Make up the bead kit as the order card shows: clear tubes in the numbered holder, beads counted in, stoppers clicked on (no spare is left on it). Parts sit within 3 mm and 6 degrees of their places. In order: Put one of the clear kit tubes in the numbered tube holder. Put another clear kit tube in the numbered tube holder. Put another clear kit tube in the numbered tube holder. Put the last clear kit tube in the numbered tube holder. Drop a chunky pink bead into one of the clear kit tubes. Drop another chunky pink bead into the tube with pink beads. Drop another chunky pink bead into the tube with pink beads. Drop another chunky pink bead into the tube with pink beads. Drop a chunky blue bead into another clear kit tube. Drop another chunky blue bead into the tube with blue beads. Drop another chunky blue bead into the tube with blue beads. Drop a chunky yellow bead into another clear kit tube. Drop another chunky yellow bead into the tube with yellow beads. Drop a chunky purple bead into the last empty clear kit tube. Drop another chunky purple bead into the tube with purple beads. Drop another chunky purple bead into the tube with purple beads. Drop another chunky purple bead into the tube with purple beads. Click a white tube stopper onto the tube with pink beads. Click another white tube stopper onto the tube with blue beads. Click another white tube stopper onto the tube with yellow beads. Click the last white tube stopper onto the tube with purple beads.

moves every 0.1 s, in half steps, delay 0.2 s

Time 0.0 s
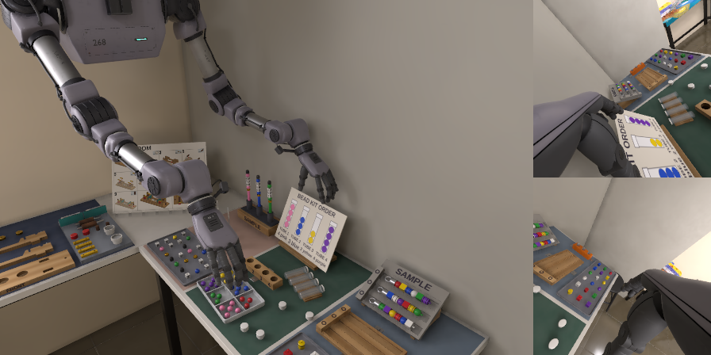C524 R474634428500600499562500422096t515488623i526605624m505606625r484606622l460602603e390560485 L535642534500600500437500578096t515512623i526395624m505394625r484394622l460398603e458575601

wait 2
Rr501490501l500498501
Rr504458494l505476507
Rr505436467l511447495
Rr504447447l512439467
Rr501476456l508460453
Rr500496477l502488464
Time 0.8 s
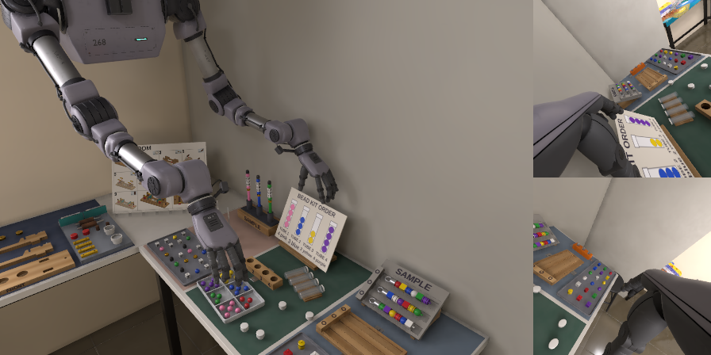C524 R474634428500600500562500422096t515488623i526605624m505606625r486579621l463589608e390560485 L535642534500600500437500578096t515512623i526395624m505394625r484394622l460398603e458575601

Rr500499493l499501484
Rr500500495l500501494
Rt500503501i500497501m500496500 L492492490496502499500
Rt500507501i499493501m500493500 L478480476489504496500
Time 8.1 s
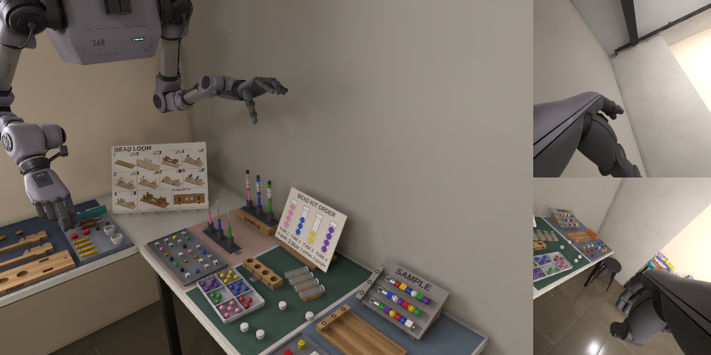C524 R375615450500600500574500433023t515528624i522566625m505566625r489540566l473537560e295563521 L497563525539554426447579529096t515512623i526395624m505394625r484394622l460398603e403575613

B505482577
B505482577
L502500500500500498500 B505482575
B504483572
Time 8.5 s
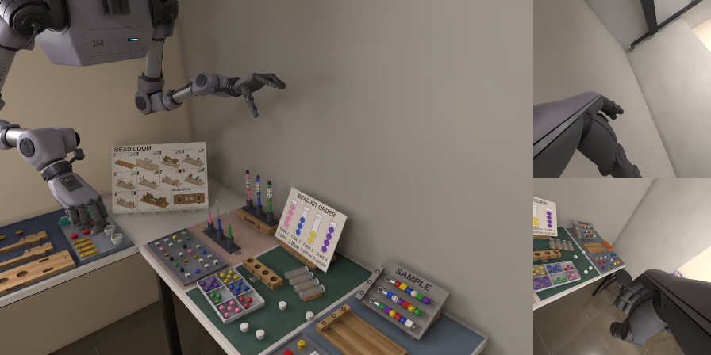C524 R395615445500600500587500451023t515528624i522566625m505566625r489540566l473537560e301563498 L498563545555554436441579517096t515512623i526395624m505394625r484394622l460398603e387575610

B503485564
B503487556
B503489547
B502491536
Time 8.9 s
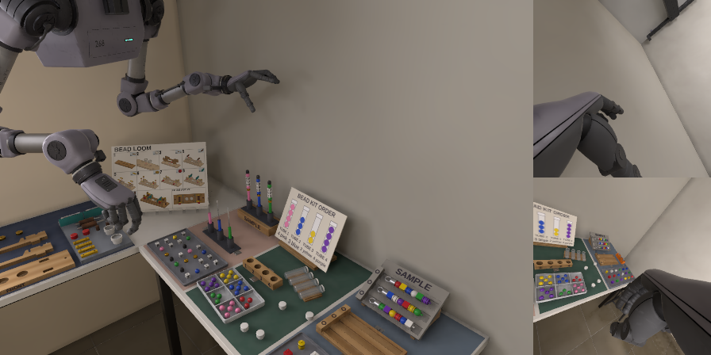C524 R415615445500600500595500470023t515528624i522566625m505566625r489540566l473537560e312563476 L494563563567553449440580505096t515512623i526395624m505394625r484394622l460398603e372575604

B501494523
B501498512
B501500510
B503499519
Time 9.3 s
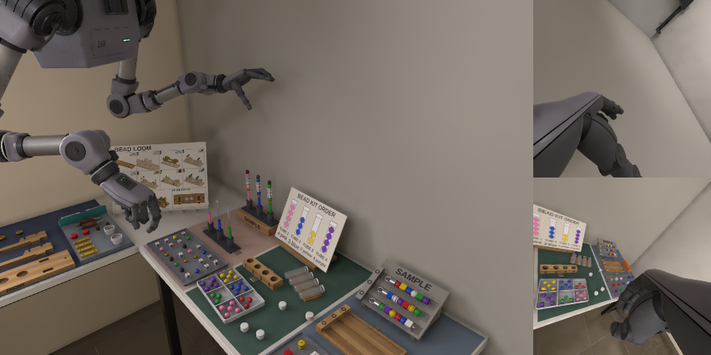C524 R424615445500600500598500479023t515528624i522566625m505566625r489540566l473537560e320563465 L491563571572553456440580499096t515512623i526395624m505394625r484394622l460398603e364575600

B504498527
B504499524
hold
B500500503
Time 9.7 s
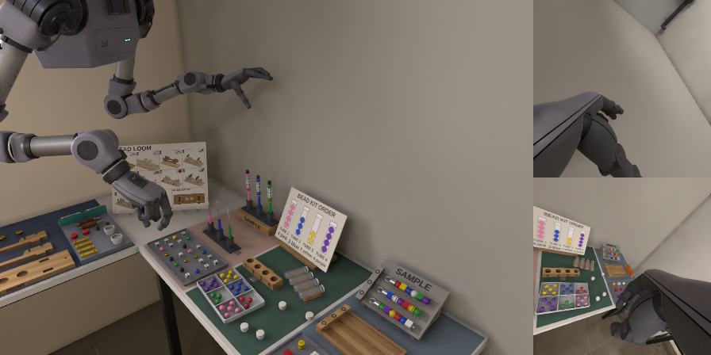C524 R430615448500600500599500485023t515528624i522566625m505566625r489540566l473537560e325563462 L491563578574553460440580495096t515512623i526395624m505394625r484394622l460398603e362575598

B500499501
B501499504
B501500506
B501500508
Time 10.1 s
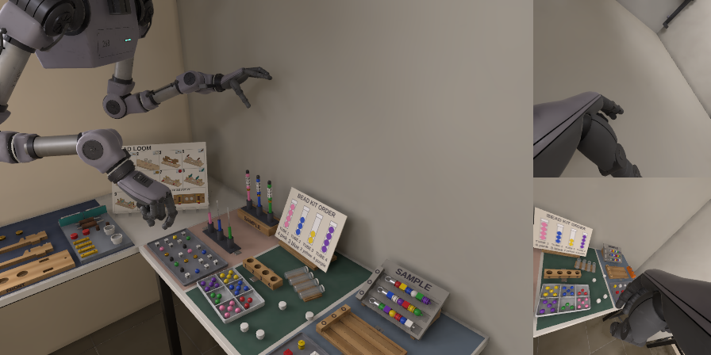C524 R432615449500600500599500486023t515528624i522566625m505566625r489540566l473537560e327563461 L490563579575554461440580494096t515512623i526395624m505394625r484394622l460398603e361575598

B501500510
B502499511
B502499512
B502499513
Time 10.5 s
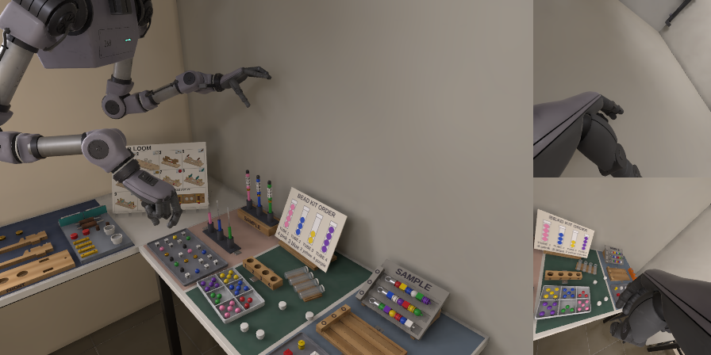C524 R434615450500600500599500488023t515528624i522566625m505566625r489540566l473537560e329563459 L490563582576553463440580493096t515512623i526395624m505394625r484394622l460398603e360575597

B502499515
B502499516
B503499517
B503500517
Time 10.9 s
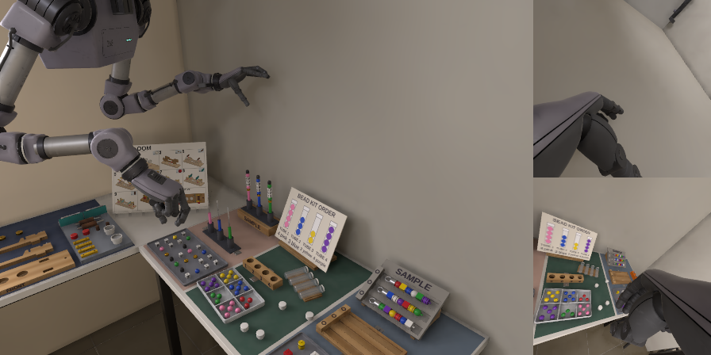C524 R439615452500600500600500493023t515528624i522566625m505566625r489540566l473537560e333563457 L489563586577553466441580490096t515512623i526395624m505394625r484394622l460398603e359575596

B503500517
B502499518
B502499518
B503499517
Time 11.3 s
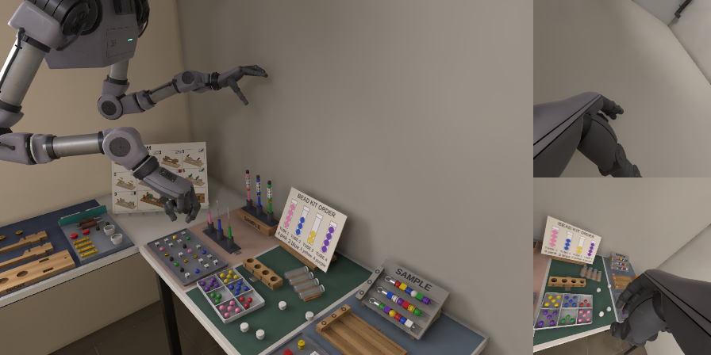C524 R444615455500600500600500498023t515528624i522566625m505566625r489540566l473537560e338563455 L487563592579553470441580487096t515512623i526395624m505394625r484394622l460398603e357575595

B503499517
B503499517
B502499517
B502499515
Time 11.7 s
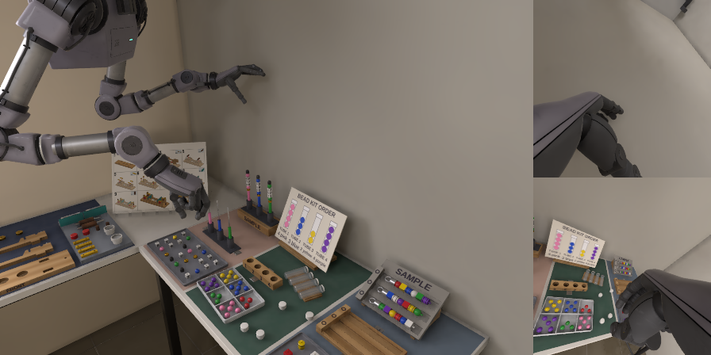C524 R450615459500600500600500503023t515528624i522566625m505566625r489540566l473537560e344563453 L485563597581553474442580484096t515512623i526395624m505394625r484394622l460398603e355575594

B502499515
B502499514
B502500513
B502500511
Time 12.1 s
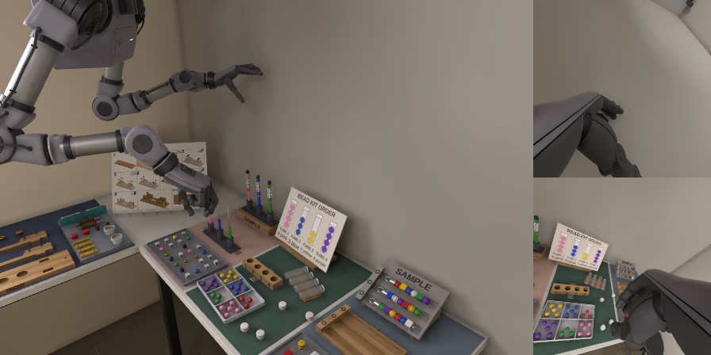C524 R454615462500600500600500508023t515528624i522566625m505566625r489540566l473537560e349563451 L483563602582553478443580481096t515512623i526395624m505394625r484394622l460398603e353575592

B502499510
B501499508
B501500507
B501500505
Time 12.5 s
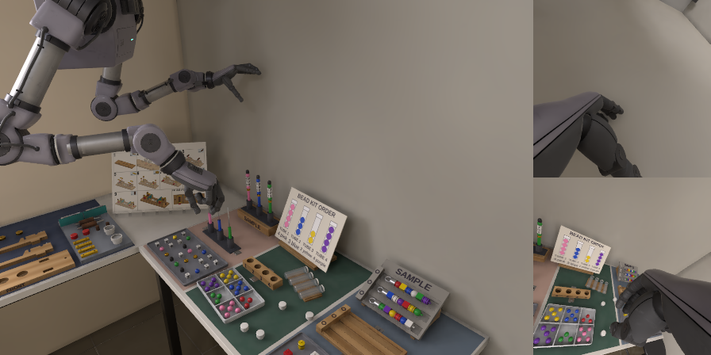C524 R458615464500600500599500511023t515528624i522566625m505566625r489540566l473537560e353563450 L482563605582553481443580479096t515512623i526395624m505394625r484394622l460398603e352575591

B501500504
hold
hold
B500500501
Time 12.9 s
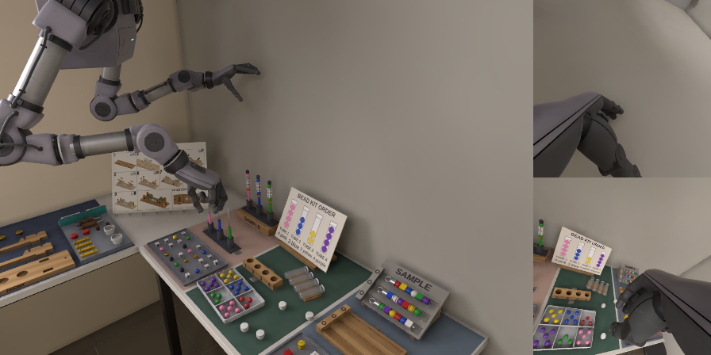C524 R459615465500600500599500513023t515528624i522566625m505566625r489540566l473537560e355563449 L481563607583553482444580479096t515512623i526395624m505394625r484394622l460398603e352575590

B500500503
B501499505
B501499506
B501500507
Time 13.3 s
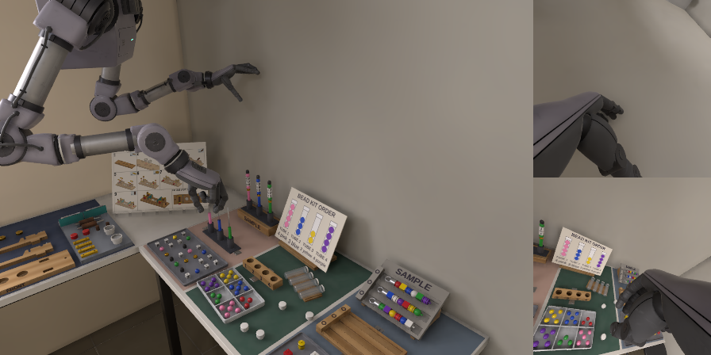C524 R459615466500600500599500513023t515528624i522566625m505566625r489540566l473537560e355563449 L481563607583554483444580478096t515512623i526395624m505394625r484394622l460398603e351575590

B501500508
B501500508
B501499508
B501499508
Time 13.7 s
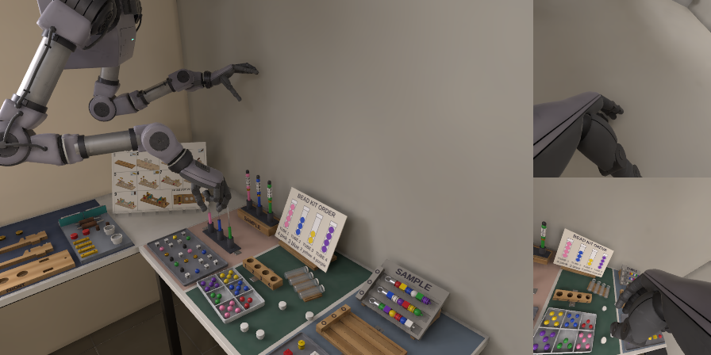C524 R461615467500600500599500516023t515528624i522566625m505566625r489540566l473537560e357563448 L480563609583554484444580477096t515512623i526395624m505394625r484394622l460398603e351575590

B501500507
B501500506
B501500505
hold
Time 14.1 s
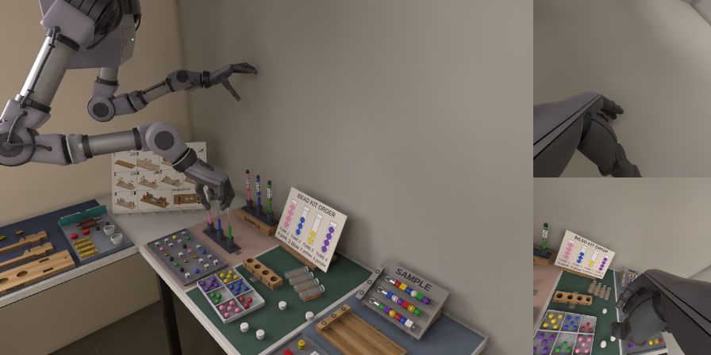C524 R463615469500600500598500518023t515528624i522566625m505566625r489540566l473537560e360563448 L478563611583553486445580476096t515512623i526395624m505394625r484394622l460398603e350575589

hold
hold
hold
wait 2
Lr500499500
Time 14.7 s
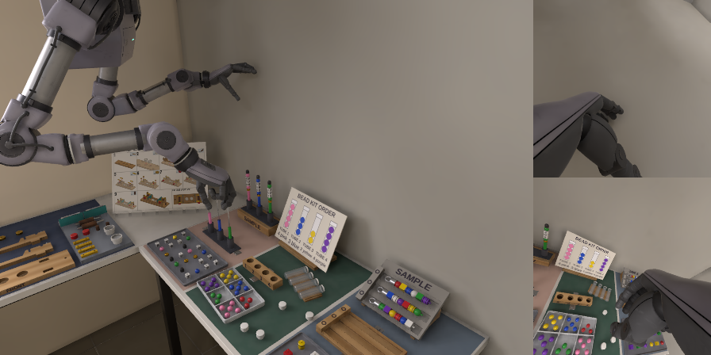C524 R464615470500600500598500518023t515528624i522566625m505566625r489540566l473537560e361563448 L478563612583553487445580476096t515512623i526395624m505394625r484394622l460398603e350575589

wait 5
Lr500499499
hold
hold
Lr500499500
Lr500499500
hold
hold
L496508491492504502500
L491516477482510504500
L486524464473514506500
L482526457465518508500r500501500
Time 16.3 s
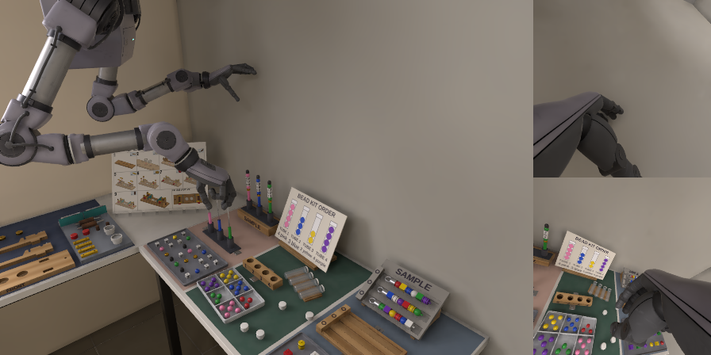C524 R464615470500600500598500518023t515528624i522566625m505566625r489540566l473537560e361563448 L478565610583553483444578473096t515512623i526395624m505394625r484393621l460398603e349575588

L478528447459522509500
L473524444459522509500
L471520443457522507500
L469514443457522507500
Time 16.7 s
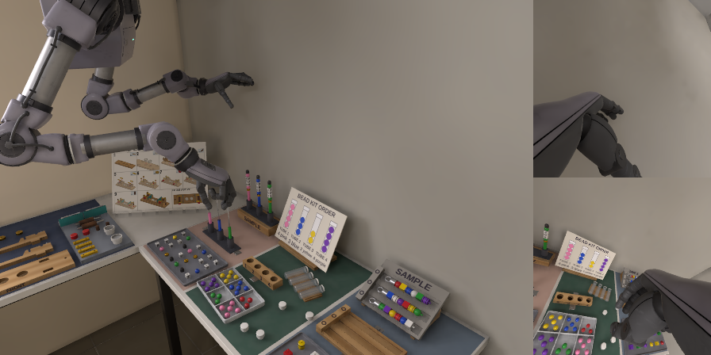C524 R464615470500600500598500518023t515528624i522566625m505566625r489540566l473537560e361563448 L474569601577551462437569464096t515512623i526395624m505394625r484394621l460398603e345573589

L465508444457524507500
L465502444457524507500
L467496452462520506500
L473494461468516505500
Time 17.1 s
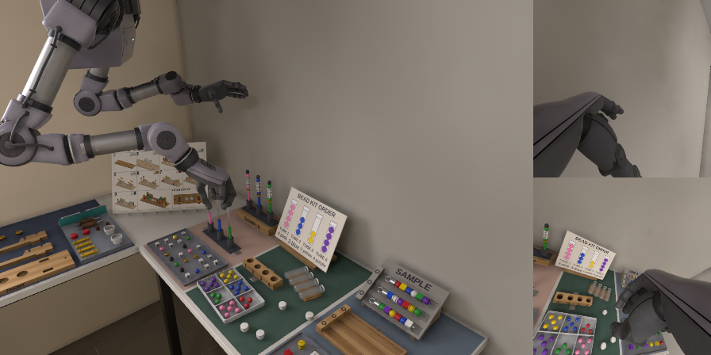C524 R464615470500600500598500518023t515528624i522566625m505566625r489540566l473537560e361563448 L466572586565536433426550455096t515512623i526395624m505394625r484394621l460398603e338570591

L480496474479512505500
L489496486488508503500
L494498493494504501500
hold
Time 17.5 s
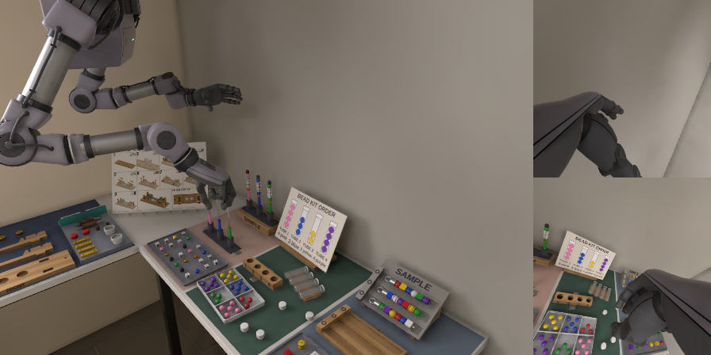C524 R464615470500600500598500518023t515528624i522566625m505566625r489540566l473537560e361563448 L461570578556523421420538454096t515512623i526395624m505394625r484394621l460398603e334567592

hold
hold
B501500505
B502499518
B505498535
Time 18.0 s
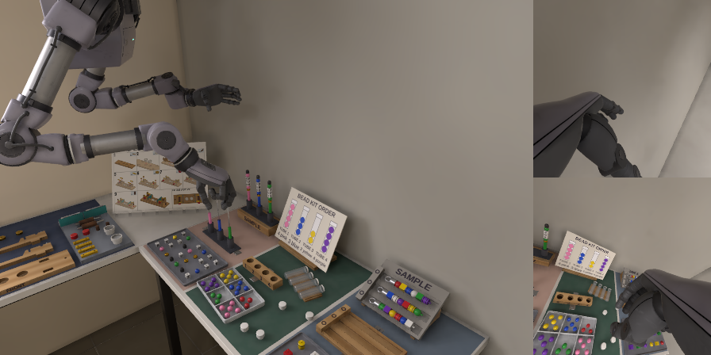C524 R464615470500600500598500518023t515528624i522566625m505566625r489540566l473537560e361563448 L460570578555522420419537454096t515512623i526395624m505394625r484394621l460398603e334567593

B507497550
B509497560
B509497562
B508498558
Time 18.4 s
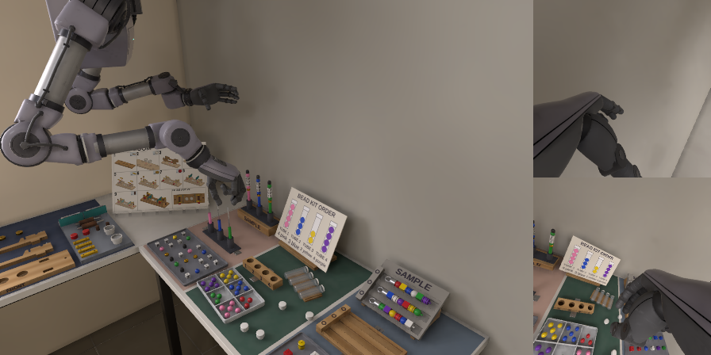C524 R472615477500600500596500528023t515528624i522566625m505566625r489540566l473537560e371563446 L458570585563522425424537447096t515512623i526395624m505394625r484394621l460398603e330567588

B506498547
B504499529
hold
hold
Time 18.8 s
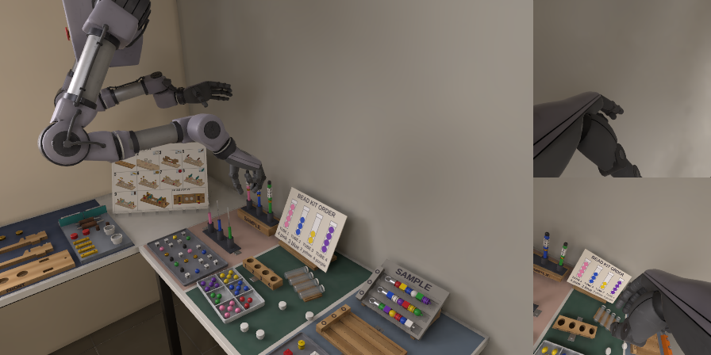C524 R484615493500600500590500543023t515528624i522566625m505566625r489540566l473537560e390563445 L452570597575522437434537435096t515512623i526395624m505394625r484394621l460398603e326567578

hold
hold
hold
R500502500 L500502500
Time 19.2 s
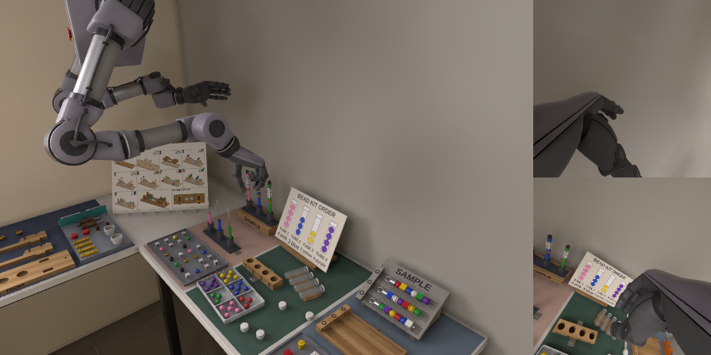C524 R485615495500600500589500545023t515528624i522566625m505566625r489540566l473537560e392563445 L451570598576522438435537433096t515512623i526395624m505394625r484394621l460398603e326567577

R500508500e500508500 L500508500e500508500
R500518500e500520500 L500518500e500520500
R500530500e500532500 L500530500e500532500
R500540500e500540502 L500540500e500538502
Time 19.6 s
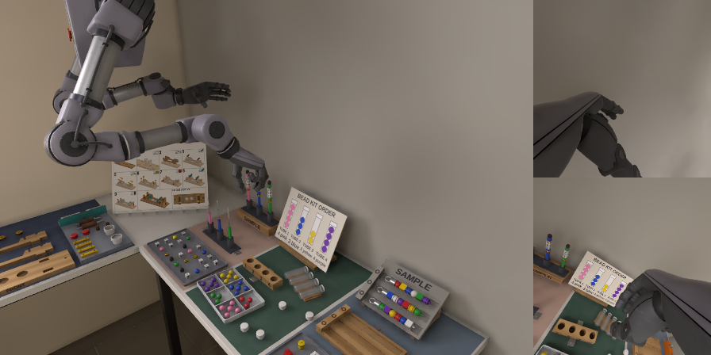C524 R485617495500600500589500545023t515528624i522566625m505566625r489540566l473537560e392563445 L451572598576522438435537433096t515512623i526395624m505394625r484394621l460398603e326568577

R500552500e499544504 L500552500e499542504
R500550500e499544504 L500550500e499542504
R500542500e500542502 L500542500e498540502
R500540500e500542500 L500542500e500542500
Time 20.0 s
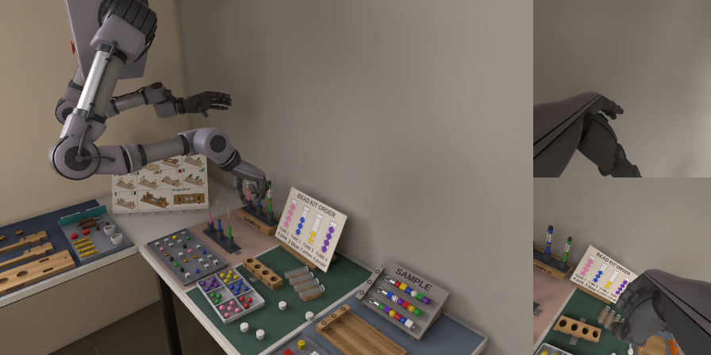C524 R485626495500600500589500545023t515528624i522566625m505566625r489540566l473537560e392571446 L452581598576522438435537433096t515512623i526395624m505394625r484394621l460398603e325576578

R500540500e500542500 L500540500e500542500
R500542500e500542500 L500542500e500542500
R500542500e500542502 L500542500e498540500
R500544500e500542502 L500544500e498542500
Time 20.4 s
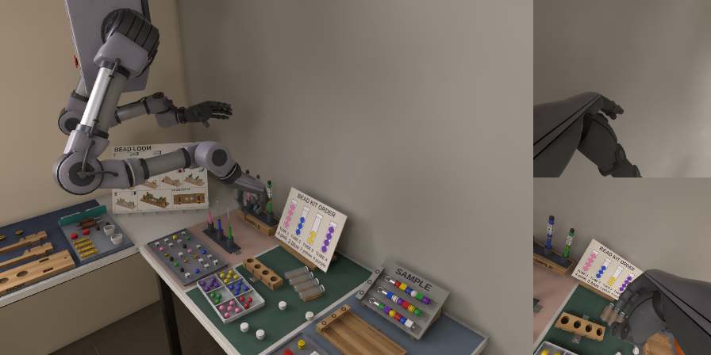C524 R485635495500600500589500545023t515528624i522566625m505566625r489540566l473537560e392580446 L452590598576522438435537433096t515512623i526395624m505394625r484394621l460398603e325585578

R500542500e500542500 L500542500e500542500
R500540500e500542500 L500540500e500540500
R500538500e500542500 L500540500e500540500
R500538500e500540500 L500538500e500540500
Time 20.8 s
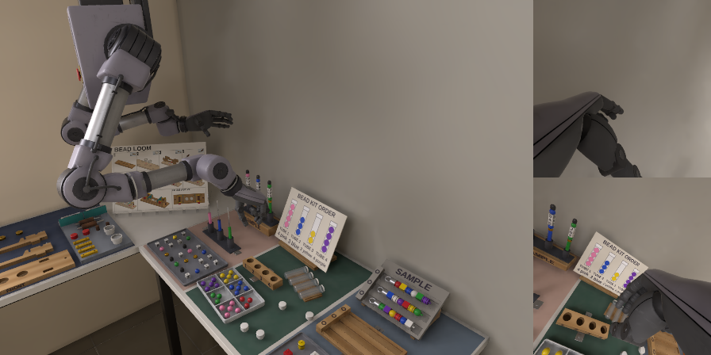C524 R485644495500600500589500545023t515528624i522566625m505566625r489540566l473537560e392589446 L452600598576522438435537433096t515512623i526395624m505394625r484394621l460398603e325593578

R500540500e500540500 L500540500e500540498
R500538500e500540498 L500538500e500540498
R500538500e502540498 L500538500e500542498
R500532500e503540495 L500532500e501542496
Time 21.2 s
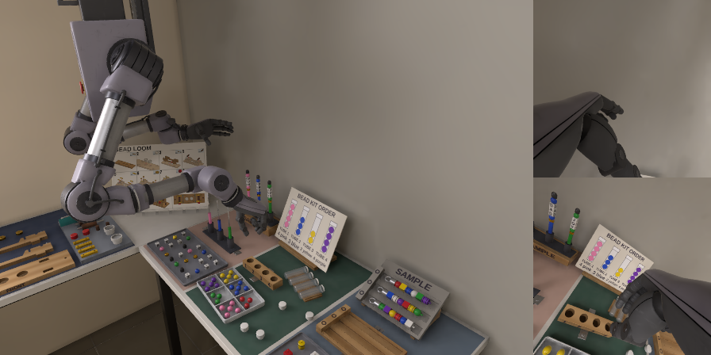C524 R485653495500600500589500545023t515528624i522566625m505566625r489540566l473537560e392598446 L452608598576522438435537433096t515512623i526395624m505394625r484394621l460398603e325602578

R500522500e503530493 L500522500e501534494
hold
hold
hold
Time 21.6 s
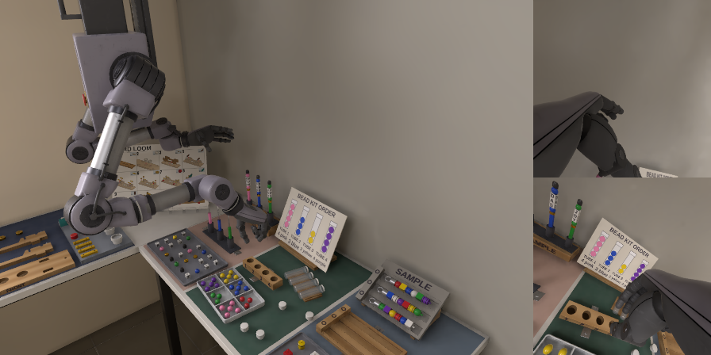C524 R485659495500600500589500545023t515528624i522566625m505566625r489540566l473537560e392606445 L452614598575522438435537434096t515512623i526395624m505394625r484394621l460398603e326611577

hold
R500502500
hold
R510504498498508500500
R521506493498520500500
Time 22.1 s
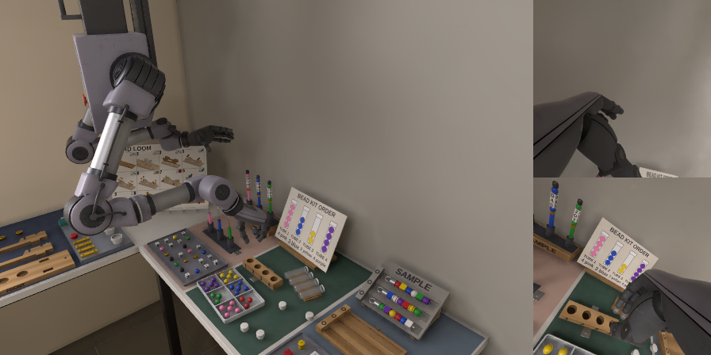C524 R485659495500600500589500545023t515528624i522566625m505566625r489540566l473537560e392606445 L452614598576522438435537433096t515512623i526395624m505394625r484394621l460398603e326611577

R534510488497532503500
R542512485497540503500
R550514483494546501500
R553516482492550502500
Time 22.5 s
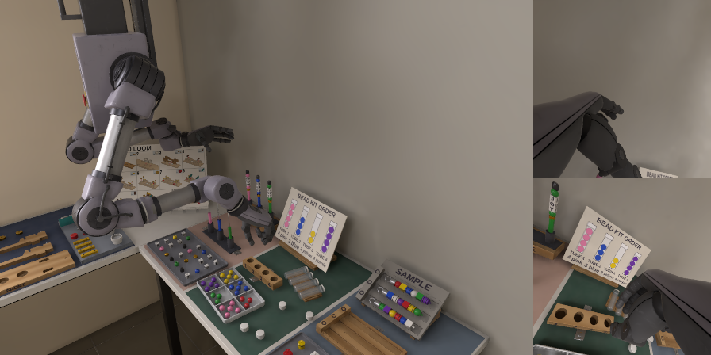C524 R490660493499600498596502529023t515528624i522566625m505566625r489540566l473537560e394610450 L451614598576522438435537433096t515512623i526395624m505394625r484394621l460398603e326611577

R555516482493550504500
R555514482495550503500
R557516479494552501500
R555516480492552502500
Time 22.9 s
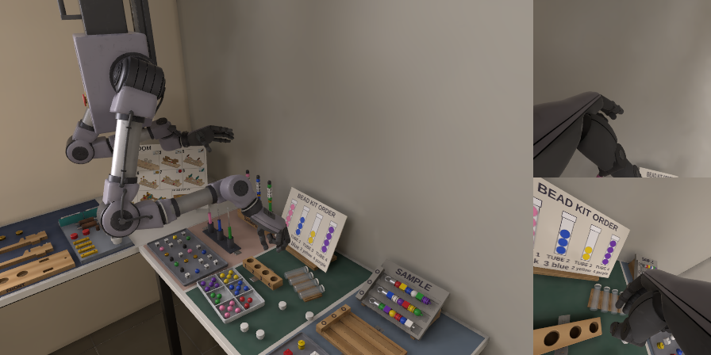C524 R501664489495600496600505493023t515528624i522566625m505566625r489540566l473537560e402617460 L452614598576522438435537433096t515512623i526395624m505394625r484394621l460398603e326611577

R555516480492552502500
R555516482493550504500
R555516482493550504500
R555514482492550502500
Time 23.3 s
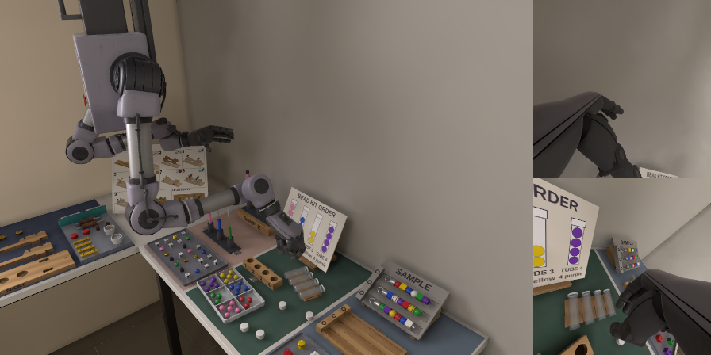C524 R513667485491599494590505456023t515528624i522566625m505566625r489540566l473537560e416622470 L452614598576522438435537433096t515512623i526395624m505394625r484394621l460398603e326611577

R555514480494550501500
R555518480495550503500
R555530480493550504500
R553548482493548504500
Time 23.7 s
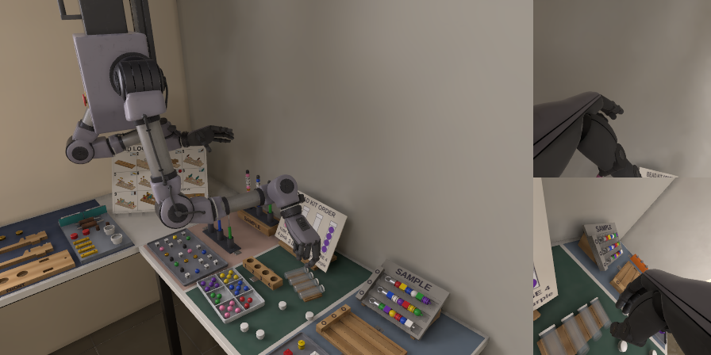C524 R525670481487599494567504426023t515528624i522566625m505566625r489540566l473537560e433623478 L451614598576522438435537433096t515512623i526395624m505394625r484394621l460398603e326611577

R534564488496532501500
R515572493498516500500
R501562496
R500544500
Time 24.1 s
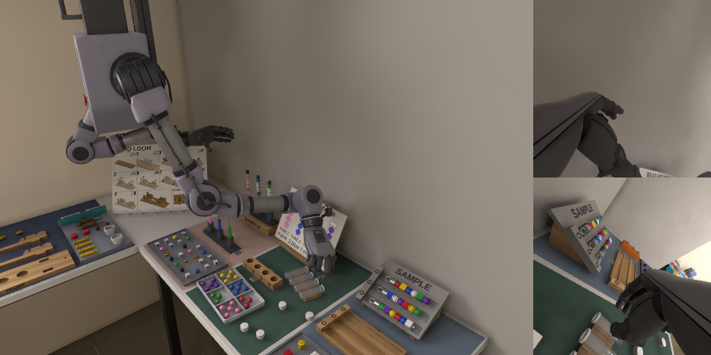C524 R534679478483598495543503410023t515528624i522566625m505566625r489540566l473537560e451619487 L452614598576522438435537433096t515512623i526395624m505394625r484394621l460398603e326611577

R500522500 L500500500
hold
hold
hold
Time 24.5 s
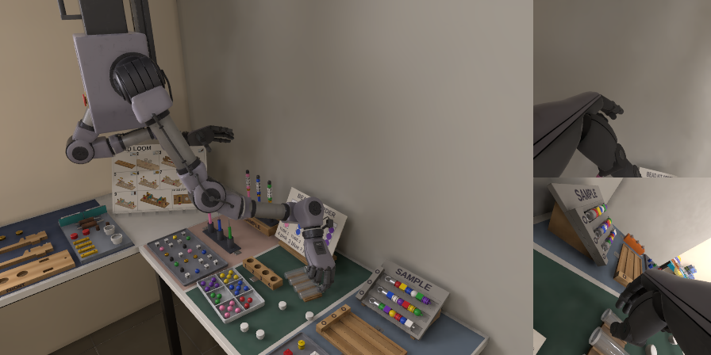C524 R534689478483598495541502409023t515528624i522566625m505566625r489540566l473537560e454617490 L451614598576522438435537433096t515512623i526395624m505394625r484394621l460398603e326611577

R500500500
R500504500
R500510500
R500512500
R500510500
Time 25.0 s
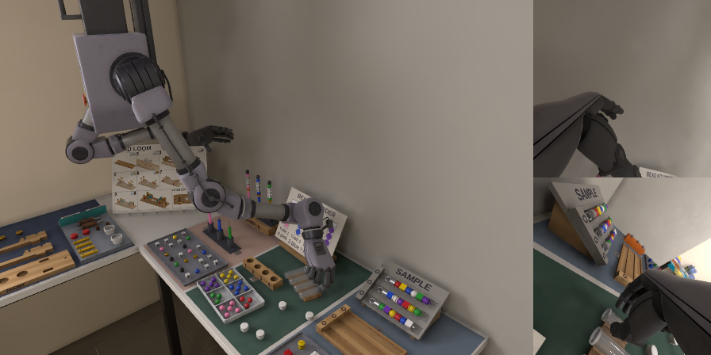C524 R534690478483598495541502409023t515528624i522566625m505566625r489540566l473537560e454617490 L451614598576522438435537433096t515512623i526395624m505394625r484394621l460398603e326611577

R500510500
R500512500500502500500
R498512500
R498512500
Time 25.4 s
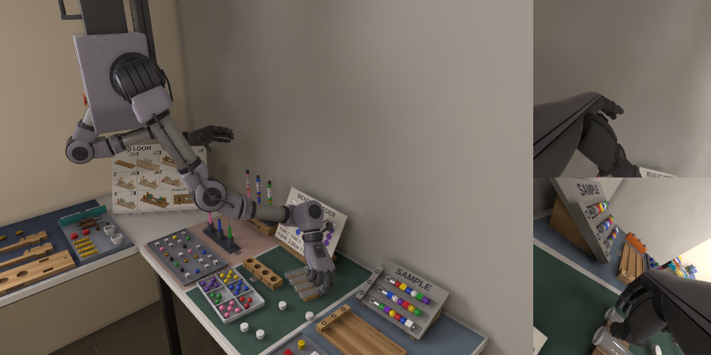C524 R534692478483598495541502409023t515528624i522566625m505566625r489540566l473537560e455617491 L451614598576522438435537433096t515512623i526395624m505394625r484394621l460398603e326611577

hold
hold
R500502502
Rt500498500
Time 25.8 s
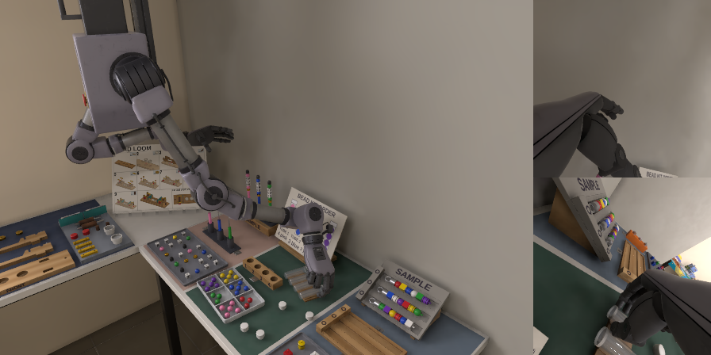C524 R534694478483598495541502409022t515529624i522566625m505566625r489540566l473537560e456617491 L451614598576522438435537433096t515512623i526395624m505394625r484394621l460398603e326611577

hold
Rt500499500i500499500m500498500
Ri500495500m500495500
Rm500495500
